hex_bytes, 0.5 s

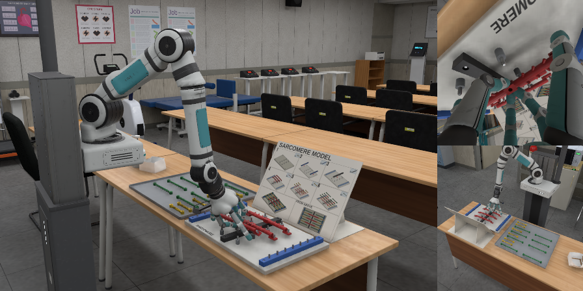R 57 622 1389, 43 84 33, 66 -55 51, 11, tips 0 -14 145, 99 -32 140, 7 12 144, -6 12 145, -99 -32 140. Base. Camera 1404, 0 24 97, 100 1 0

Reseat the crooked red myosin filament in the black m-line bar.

7D78856F8991833827EDA8008008007B88178267FE7F17F87FC7F37F8832814822800800800
